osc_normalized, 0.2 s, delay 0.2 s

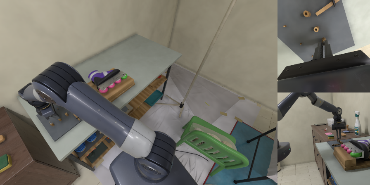R 548 337 57, 1 -1 -100, -100 -4 -1, 9. Base. Camera -5 144 720, 52 -36 -78, -55 -83 1

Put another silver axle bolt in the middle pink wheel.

[0.004, -0.042, 0.164, -0.003, -0.006, 0.183, 1.00, 0.000, 0.000, 0.000]
